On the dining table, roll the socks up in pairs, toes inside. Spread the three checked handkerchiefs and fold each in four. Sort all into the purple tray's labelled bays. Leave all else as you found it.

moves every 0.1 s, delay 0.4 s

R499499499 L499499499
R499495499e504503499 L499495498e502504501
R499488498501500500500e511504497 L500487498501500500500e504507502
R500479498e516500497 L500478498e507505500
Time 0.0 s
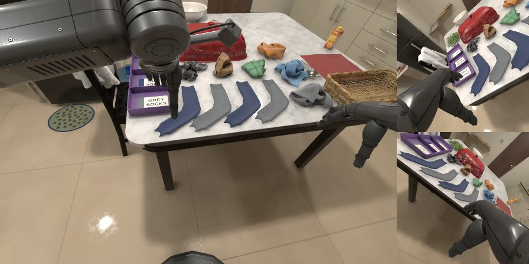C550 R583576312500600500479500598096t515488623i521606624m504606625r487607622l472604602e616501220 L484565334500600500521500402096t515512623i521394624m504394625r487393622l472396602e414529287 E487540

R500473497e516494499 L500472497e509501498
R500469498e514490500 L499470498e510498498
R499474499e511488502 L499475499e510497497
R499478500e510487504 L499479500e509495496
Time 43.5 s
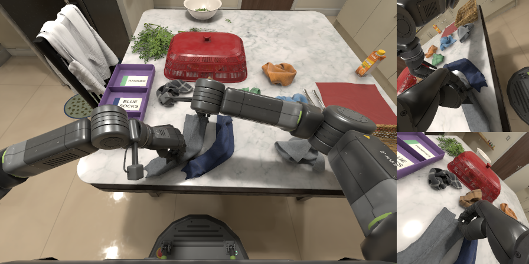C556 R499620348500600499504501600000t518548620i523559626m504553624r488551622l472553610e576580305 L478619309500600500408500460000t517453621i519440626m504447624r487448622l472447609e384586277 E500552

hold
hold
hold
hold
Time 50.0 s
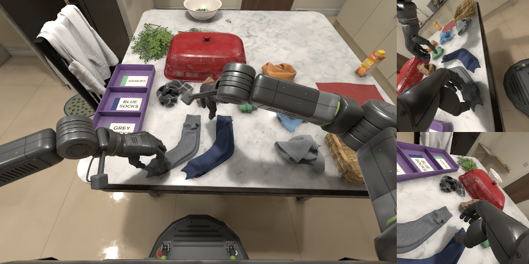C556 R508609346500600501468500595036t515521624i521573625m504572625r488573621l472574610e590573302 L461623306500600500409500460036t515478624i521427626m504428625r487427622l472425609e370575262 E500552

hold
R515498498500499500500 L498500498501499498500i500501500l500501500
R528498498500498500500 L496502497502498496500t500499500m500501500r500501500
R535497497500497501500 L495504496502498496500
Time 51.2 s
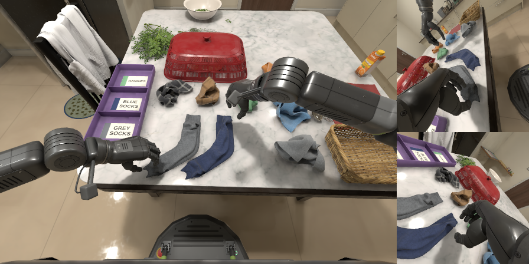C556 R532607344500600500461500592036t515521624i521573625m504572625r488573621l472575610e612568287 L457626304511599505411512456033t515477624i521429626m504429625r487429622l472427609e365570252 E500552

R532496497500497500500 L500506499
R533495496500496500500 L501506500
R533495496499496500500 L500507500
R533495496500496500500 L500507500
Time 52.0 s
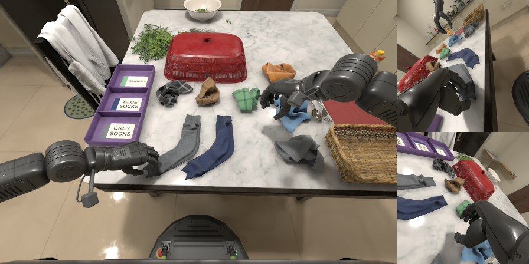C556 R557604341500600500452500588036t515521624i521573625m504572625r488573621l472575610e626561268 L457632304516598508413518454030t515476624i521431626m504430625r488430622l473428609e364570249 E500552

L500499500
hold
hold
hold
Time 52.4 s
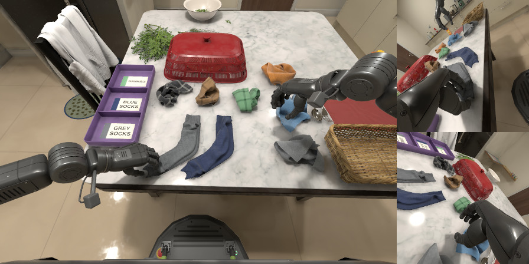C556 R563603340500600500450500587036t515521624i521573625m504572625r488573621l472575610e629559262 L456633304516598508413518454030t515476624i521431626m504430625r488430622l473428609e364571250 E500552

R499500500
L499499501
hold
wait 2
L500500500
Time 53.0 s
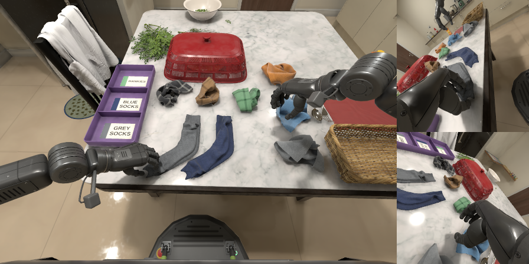C556 R563603341500600500450500587036t515521624i521573625m504572625r488573621l472575610e629559262 L457633304516598508413518454030t515476624i521431626m504430625r488430622l473428609e364571250 E500552

L500501500
L501502500
L501502500
L500502500
L500503499
hold
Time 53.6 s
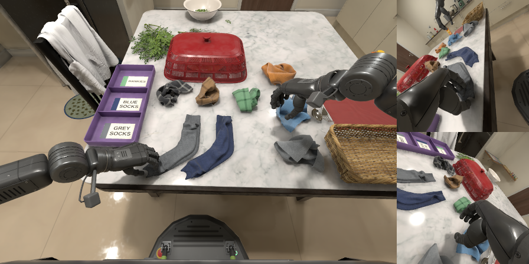C556 R563603341500600500450500587036t515521624i521573625m504572625r488573621l472575610e629559263 L456633305516598508413518454030t515476624i521431626m504430625r488430622l473428609e364571250 E500552

L500502500
hold
hold
hold
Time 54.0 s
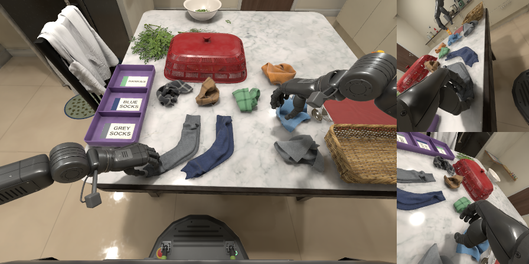C556 R563603341500600500450500587036t515521624i521573625m504572625r488573621l472575610e629559263 L457634305516598508413518454030t515476624i521431626m504430625r488430622l473428609e365571250 E500552

Li500502500r500504500l500504500
L501501500t500495499i500504499m500502499r500507500l500507500
L502501501t501486497i499508498m500504499
L503501501t502476493i499512496m500507498
L502500501i500511497m500506498r500502500l500502500
L502499501t502482493i500511497m500507498r500503500l500503500
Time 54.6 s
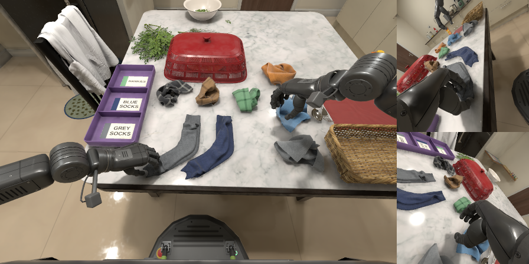C556 R563603341500600500450500587036t515521624i521573625m504572625r488573621l472575610e629559263 L457634305516598508413518454030t515476624i521431626m504430625r487431622l473429610e365572250 E500552

L502499501t498513506i501495503m500501502
L502499501t498513506i500497503m500500502
L502500501t499509505i500499502m500501502r500503500l500503500
L502500502i500502501m500504501r500503500
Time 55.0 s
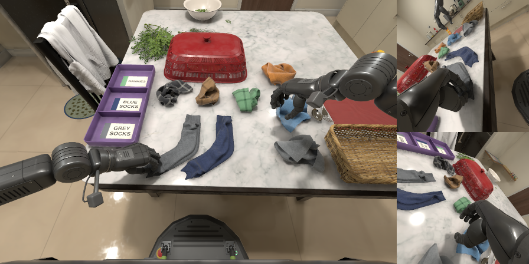C556 R563603341500600500450500587036t515521624i521573625m504572625r488573621l472575610e629559262 L458634305516598508413518454000t517454618i521443622m504438623r488437622l472435610e365573250 E500552

L502499501t500497500i500505500m500504500r500505500l500506500
L502500501t500496500i500505500m500505500r500505500l500506500
Lt500496500i500506500m500505500r500505500l500506500
Lt500497500i500506500m500505500r500505500l500506500
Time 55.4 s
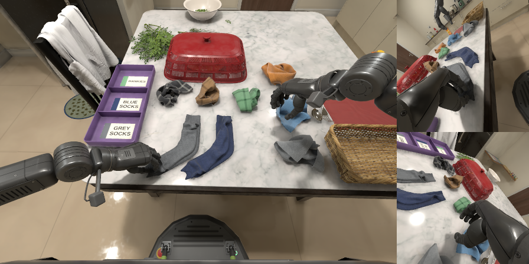C556 R563603341500600500450500587036t515521624i521573625m504572625r488573621l472575610e629559263 L459634306516598508413518454009t515464624i521441625m504440625r488441622l472439610e366574251 E500552

L500501500t500496500i500506499m500506500r500505500l500506500
Lt500496500i500506498m500506499r500505500
Lt500495500m500506500r500504500
Lt500494500
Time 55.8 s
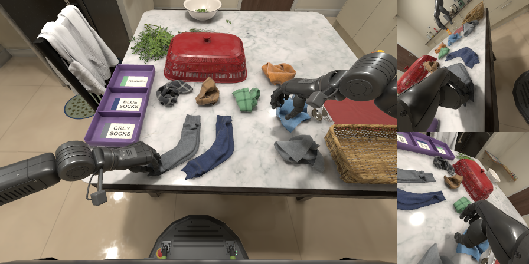C556 R563603341500600500450500587036t515521624i521573625m504572625r488573621l472575610e629559262 L459634306516598508413518454000t515460624i521447626m504445626r487447622l472446610e366574252 E500552

Li499502499m500501499
Lt502485494i498508497m500504497
L500499500500500500500t504471488i498516493m501509496
L500498500499500501500t505465482i498521490m501511495
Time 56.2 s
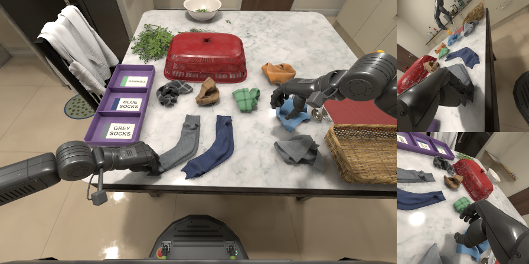C556 R563603341500600500450500587036t515521624i521573625m504572625r488573621l472575610e629559263 L459634306516598508413518454000t514459625i522450625m504451626r487452622l472451610e366575252 E500552

L500497500498500504500
L500496501497500505500t505467483
L500494501497500506500
L501494501496500508500
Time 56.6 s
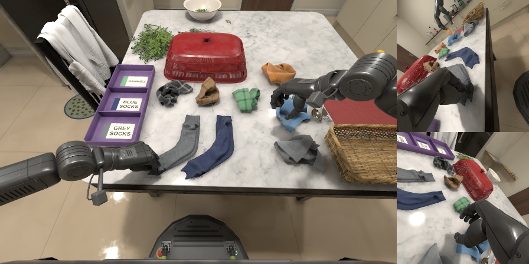C556 R563603341500600500450500587036t515521624i521573625m504572625r488573621l472575610e629559263 L459634306516598508413518454000t514455625i520448626m504452625r487453622l472451610e366575252 E500552

L503494501494500511500
L504494502493500514500
L504495502492500515500
L504496502492500514500
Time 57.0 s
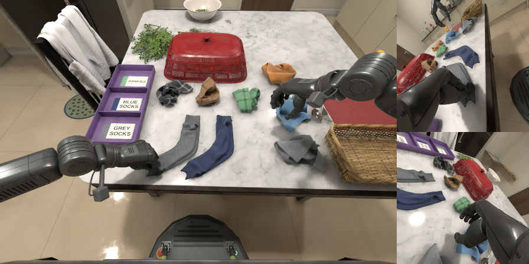C556 R563603341500600500450500587036t515521624i521573625m504572625r488573621l472575610e629559263 L459632306508600504412509454000t514453624i521448626m504452626r487453622l472451610e368576256 E500552

L504496502492500514500
L503497502495500511500t501504500i500502499m500497499r500496500l500496500
L502498501498500506500
L500499499m500498500
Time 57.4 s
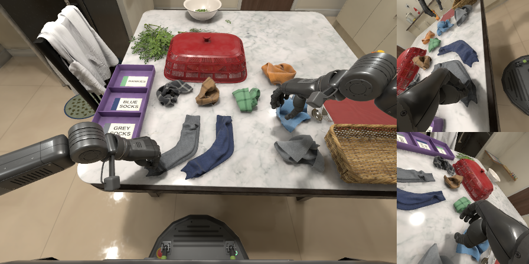C556 R563603341500600500450500587036t515521624i521573625m504572625r488573621l472575610e629559262 L460631307489599494412488454000t514453624i521448626m504452626r487453622l472451610e374582267 E500552

L499499499500500500500t502483493i498511496m500503498
Lt502484494i499510496
Lt501494498i499505498m500501499
Lt501499499i500503499m501500500
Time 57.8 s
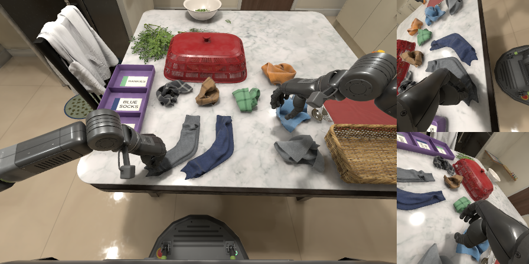C556 R563603340500600500450500587036t515521624i521573625m504572625r488573621l472575610e629559262 L461630307477596488415474455000t515457624i522448626m504450625r487450622l472448610e379583273 E500552

L499499499501500498500t501502500i500500499m500498501r500498500l500498500
L498498498502500497500t501503500i500499500m500498501
L497498497502500496500t500510500i501489501m500492500r500492500l500493500
L497498497502500496500t500505500i500497500m500497500r500497500l501497500
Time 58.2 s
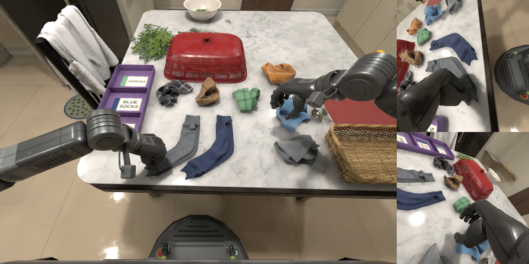C556 R563603341500600500450500587036t515521624i521573625m504572625r488573621l472575610e629559262 L461630307477597488415474455000t514456624i521448626m504450625r487449622l472447610e379583273 E500552

L496499497502500496500t500508501i500494500m500493500r500493500l500494499
L497499498502500496500t500503500i499499499m500497500r500497500
L497499498502500496500t501507500i499493499m500492500r500492500l500493500
L497499498502500495500t501501500i499499500m500498500r500498500l500497500
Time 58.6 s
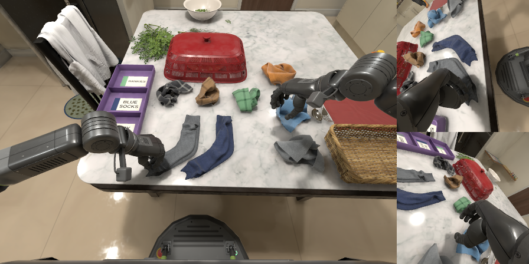C556 R563603341500600500450500587036t515521624i521573625m504572625r488573621l472575610e629559262 L460629306481598490414478454003t514462624i522442626m504445625r487444622l472442610e377583271 E500552

L497499498502500496500t501506500i500494500m500494500r500494500l500494500
L497499498502500496500t500503500i500498500m500497500r500497500l500497500
L497500498t500508500i500492500m500492500r500492500l500492500
L498501498t500502500i500498500m500498500r500498500l500498500
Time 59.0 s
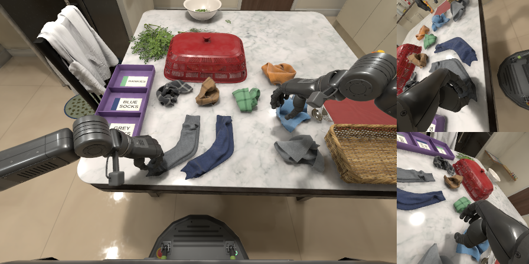C556 R563603341500600500450500587036t515521624i521573625m504572625r488573621l472575610e629559262 L459629306487599493413485454015t515468624i521438625m504439625r487437622l472436609e374581267 E500552

L498503498500500499500t500506500i500494500m500494500r500494500l500494500
L498504499t500502500i500498500m500498500r500498500l500498500
L497505499t500505500i500495500m500494500r500495500l500494500
L498505499
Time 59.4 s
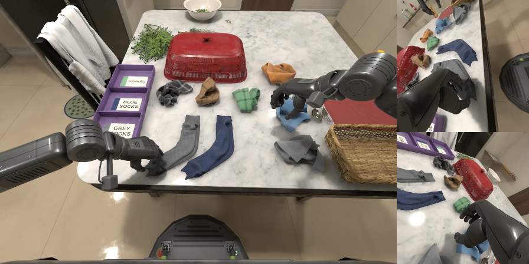C556 R563603341500600500450500587036t515521624i521573625m504572625r488573621l472575610e629559262 L458629305491599495412490454027t515474624i521432625m504432625r487431622l472430609e371579263 E500552

L499504499t500503500m500497500
Li500499500
hold
hold
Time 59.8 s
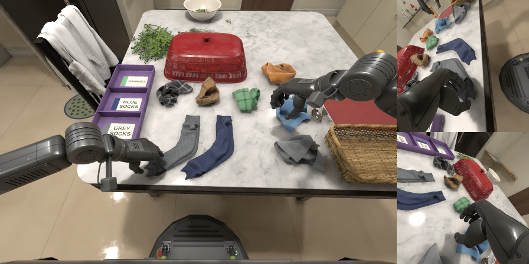C556 R563603341500600500450500587036t515521624i521573625m504572625r488573621l472575610e629559262 L457631305492600495412490454035t515478624i521428625m504428625r487427622l472425609e371579261 E500552

hold
hold
L499500500
L499501500
L499502499
L500502499
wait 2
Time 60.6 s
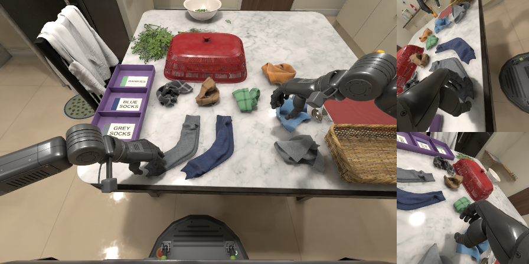C556 R563603341500600500450500587036t515521624i521573625m504572625r488573621l472575610e629559262 L457632305492600495412490454039t515480624i521426625m504426625r487426622l472423609e371579261 E500552

hold
L497500499
L494501497
L491501495
L490501495
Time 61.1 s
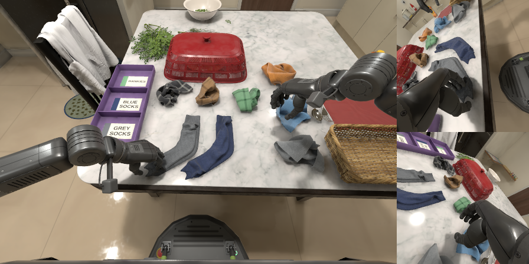C556 R563603341500600500450500587036t515521624i521573625m504572625r488573621l472575610e629559262 L457633305492600495412490454039t515480624i521426625m504426625r487426622l472423609e371579261 E500552

L490500495
L491500495
L492500494500499500500
L492500494500497500500m501501500
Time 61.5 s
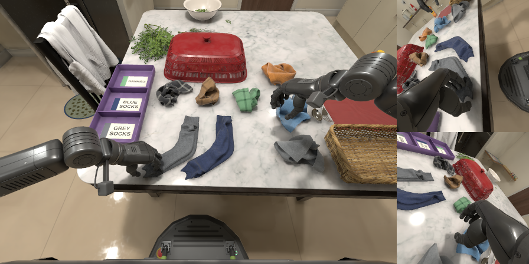C556 R563603341500600500450500587036t515521624i521573625m504572625r488573621l472575610e629559263 L454633303492600495412491454039t515480624i521426625m504426625r487426622l472423609e369577258 E500552

L492500493500496500500
L492500493500496500500
L493500493500496500500
L493500493500496500500
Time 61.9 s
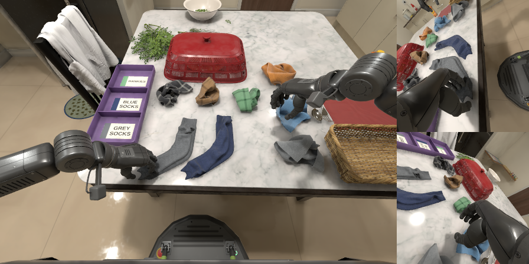C556 R563603341500600500450500587036t515521624i521573625m504572625r488573621l472575610e629559262 L451633301492600495412491453039t515480624i521426625m504426625r487426622l472423609e367574255 E500552

L494500493500496500500m499500500
L494500493500496500500
L494500492500496500500
L494500492500496500500
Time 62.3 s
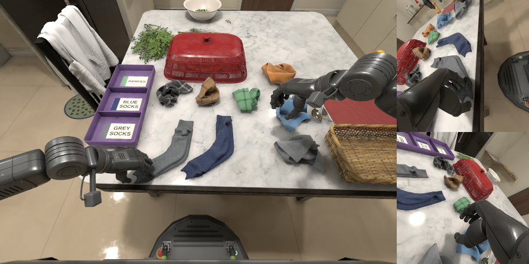C556 R563603341500600500450500587036t515521624i521573625m504572625r488573621l472575610e629559263 L448633298493600495416491447039t515480624i521426625m505426625r487426622l472423609e364570251 E500552

L495500492500496500500
L495500491499496500500
L495500491499495500500
L495500491500495501500
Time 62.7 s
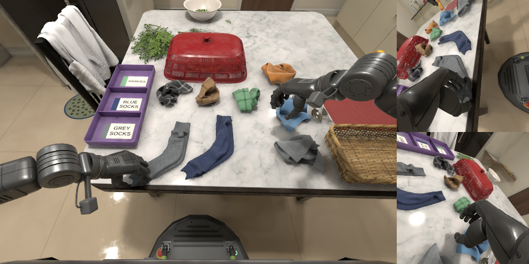C556 R563603341500600500450500587036t515521624i521573625m504572625r488573621l472575610e629559263 L446633296493600495418492443039t515480624i521426625m504426625r487426622l472423609e363567248 E500552

L497500492
L498500496500499500500
Li501499500m501500500
hold
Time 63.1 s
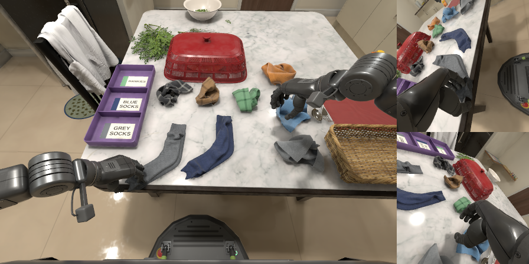C556 R563603341500600500450500587036t515521624i521573625m504572625r488573621l472575610e629559263 L444633292494600494422491438039t515480624i521426625m504426625r487426622l472423609e362563245 E500552

L500500500
Lt500501500i500499500
L500500498501500499500
L499501494502500497500m500499500r500499500
L499501492504500496500i500499500m499499500
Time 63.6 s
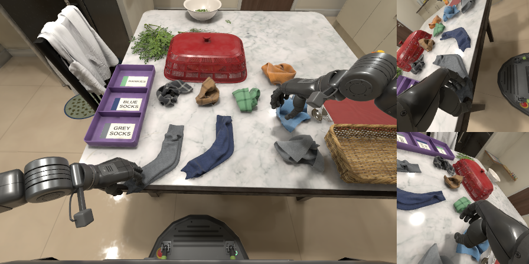C556 R563603341500600500450500587036t515521624i521573625m504572625r488573621l472575610e629559263 L443634291494600494423491436039t515480624i522426625m505426625r487426622l472423609e361561243 E500552

L499501493504500495500t500501500i500498500r500499500l500499500
L498502494504500495500i500499500m499499500
L498502496504500496500t500502500m500498500r500499500l500498500
L498502497506499494500
L498502498507499491500i500499500m500498501r500498500
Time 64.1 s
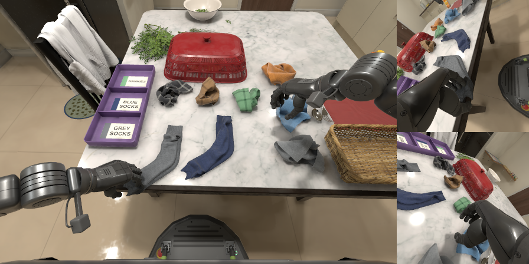C556 R563603341500600500450500587036t515521624i521573625m504572625r488573621l472575610e629559263 L443634289497600497423496436040t515481624i521425625m504425625r487425622l472423609e360558241 E500552

L498502498508500491500
L499502498506501492500
L499502499506500493500m501499500
L499502500505500494500t500501500i499499500r500499500l501499500
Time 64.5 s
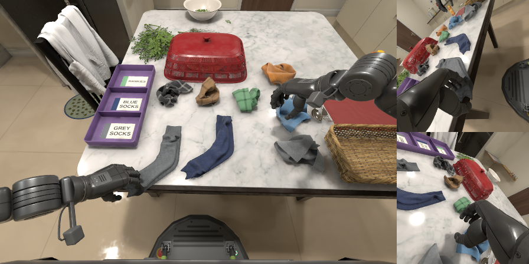C556 R563603341500600500450500587036t515521624i521573625m504572625r488573621l472575610e629559263 L443635287504600504424506436043t515482624i521424625m504424625r487424622l472421609e360553238 E500552

L499502500505500495500
L498502499504500495500i500499500l500499500
L498502499504500495500
L499503499504500495500
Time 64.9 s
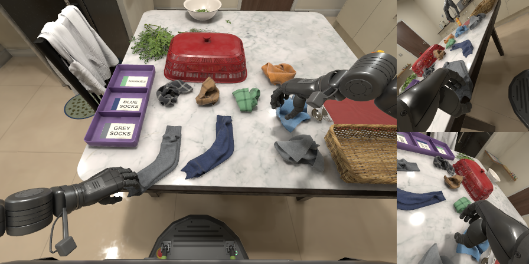C556 R563603341500600500450500587036t515521624i521573625m504572625r488573621l472575610e629559263 L443636287517597515426523437045t515483624i521423625m504422626r487422622l472421609e360549236 E500552

L499503500505500494500
L499503500506500493500
L500504500507500491500t501501500m499500499l500499500
L500504500508500490500
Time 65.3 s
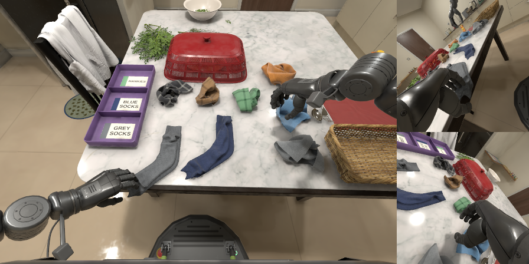C556 R563603341500600500450500587036t515521624i521573625m504572625r488573621l472575610e629559263 L442636287523595520427530439046t514483624i521422625m505421626r487422622l472420609e360549236 E500552

L500504500509500488500t500499500i500501500m499502500r500502500l500502500
L501502500507500491500t500496500m500501500r500505500l500506500
L502501500t500499500r500501500l500502500
L502499501t500497500i500504500m500504500r500502500l500502500
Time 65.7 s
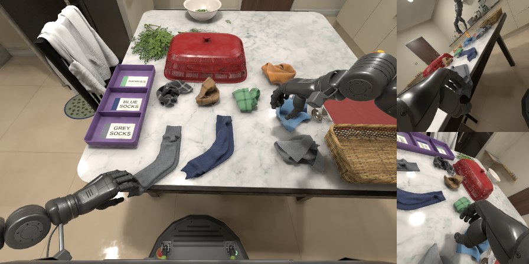C556 R563603341500600500450500587036t515521624i521573625m504572625r488573621l472575610e629559263 L442638287532590528431543442047t515484624i521422625m504421625r487422622l472420609e360551236 E500552

L502499502t500493499m500502500r500503500l500502500
L502499502t500500501i500501500m500500501r500502500l500502500
L502499502t500497500i500505500m500504500r500505500l500504500
L502498502t500497500l500504500
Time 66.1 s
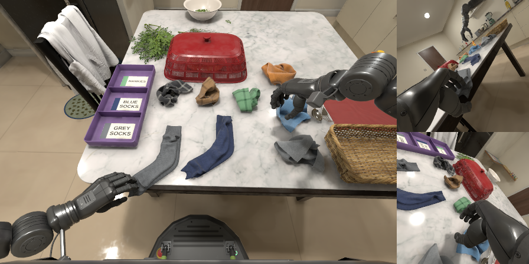C556 R563603341500600500450500587036t515521624i521573625m504572625r488573621l472575610e629559263 L443638287543583536437556446044t515482624i521423625m504422625r487425622l472424609e360554237 E500552

L503497502t500495500i500505500m500505500r500505500l500505500
L502497502t500496500i500505500m500505500r500504500l500504500
L502496502t500497500m500505500
L502497502t500499500i500501500m500502500r500502500
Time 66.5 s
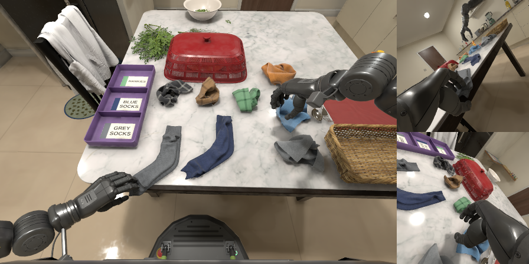C556 R563603341500600500450500587036t515521624i521573625m504572625r488573621l472575610e629559263 L444638288543583536437556446038t515479625i521427625m504425625r487427622l472426609e360555237 E500552

Lt500492498i500504499m500502499r500504500l501504500
Lt499500500i500501500m500501500r500500499l501500500
Lt500499500i500501500r500502500l500503500
Lt501495499i500503499m500502500r500503500l500503500
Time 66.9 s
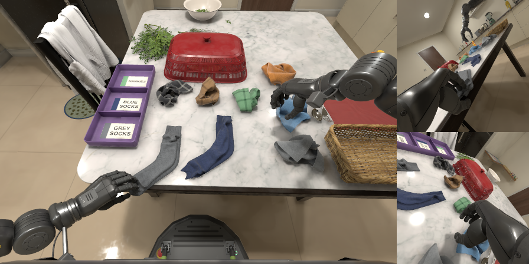C556 R563603341500600500450500587036t515521624i521573625m504572625r488573621l472575610e629559263 L445637288543583536437556446027t515474624i521433625m504431625r487433622l472431609e360555237 E500552

Lt500501500i499500500m500499500r500499500l500499500
L500499501t501493498i500504499m500502499r500503500l500502500
L501497502501501500500t500501501i500501501m500503500r500501500l500501500
L502496502t500499501i500503501m500504501r500503500l500503500
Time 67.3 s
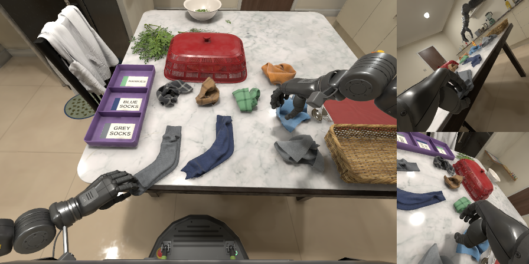C556 R563603341500600500450500587036t515521624i521573625m504572625r488573621l472575610e629559263 L445637289543583536437556446020t515470624i521436625m504433625r487436622l472435609e360555237 E500552

L502497502t499500502i500503501m500503501r500503500l500503500
L502497503t500497501i500505500m500504501r500504500l500504500
L503496503t500496500i500505500m500505500r500504500l500504500
L503496502t500499500i500506500m500506500r500505500l500505500
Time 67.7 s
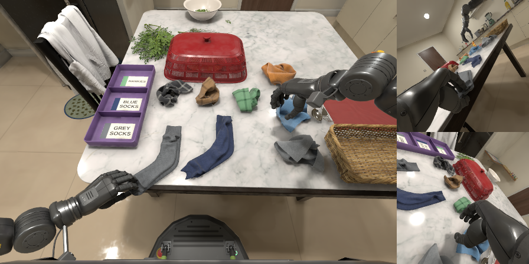C556 R563603341500600500450500587036t515521624i521573625m504572625r488573621l472575610e629559263 L445636289543583536436556447016t515468624i521438626m504436625r487438622l472436609e360555237 E500552

L502497502t499499499i500506499m500506499r500505500l500505500
Li500507499m500506499r500505500l500505500
Li500506499m500505500r500506500l500505500
Li500505499m500505500r500506500l500505500
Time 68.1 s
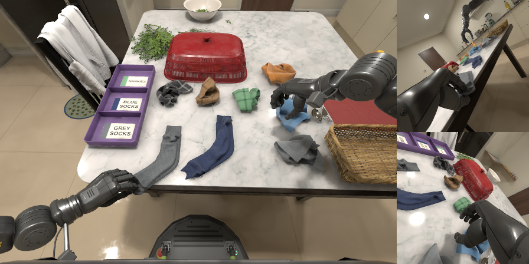C556 R563603341500600500450500587036t515521624i521573625m504572625r488573621l472575610e629559263 L446635290543583536436556447010t516467625i521443626m504441626r487442622l472441609e360555237 E500552

Li500504499m500505500r500505500l501505500
Lm500505500
Lt500489498i499503499m500502499
Lt501478493i499509496m501504497
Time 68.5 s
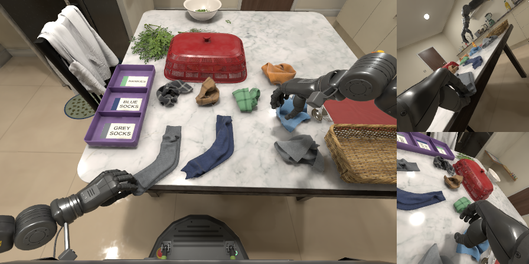C556 R563603341500600500450500587036t515521624i521573625m504572625r488573621l472575610e629559263 L447635290543583536436556447004t516469625i521450625m504448625r487450622l472448609e360554237 E500552

L500500501t502467487i498515493m501507496
Lt503465484i498518491m501507496
hold
Li497519491m500506497
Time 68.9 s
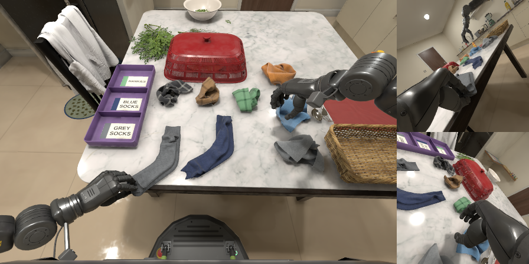C556 R563603341500600500450500587036t515521624i521573625m504572625r488573621l472575610e629559263 L447635290543583536436556447001t516467625i521451625m504452625r487453622l473451609e360554237 E500552

Lm500506497
hold
Lt502466484i497520490m501506497
hold
hold
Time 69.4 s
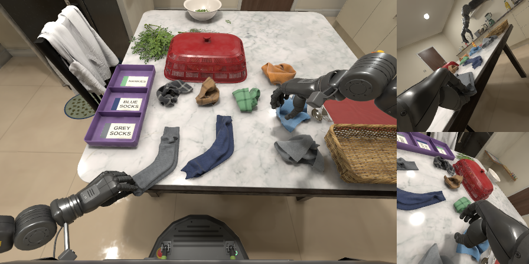C556 R563603341500600500450500587036t515521624i521573625m504572625r488573621l472575610e629559263 L447635290543583536436556447000t517465624i521450626m504454624r487453622l473451609e360554237 E500552

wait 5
L501498502498500502500
L501496503496500505500
L500495503495500506500i497521490
L500495503496499506500
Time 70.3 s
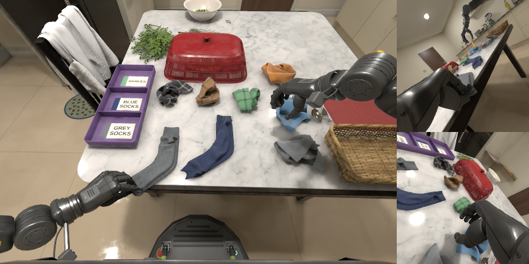C556 R563603341500600500450500587036t515521624i521573625m504572625r488573621l472575610e629559263 L447635290543583536436556447000t517465624i522450626m503455623r487453622l473451609e360554237 E500552

L499497503495499506500t501473489i497518492m502504498
L500498505494500506500t500482494i498513495m502502500
L499498508495500506500t500483494i498512495
L500498509496500506500m500503499
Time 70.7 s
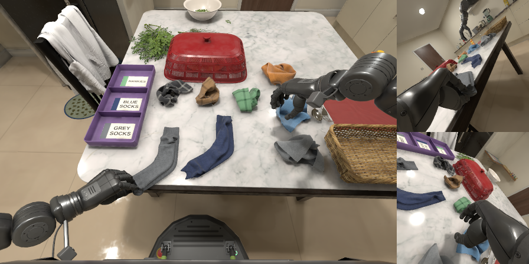C556 R563603341500600500450500587036t515521624i521573625m504572625r488573621l472575610e629559263 L447634290538587532433550445000t517464624i522449626m503455624r487453622l473451609e360553237 E500552

L501498509496500505500t500482494
L502498509496501504500
L501498510497500503500
L500499509497500503500
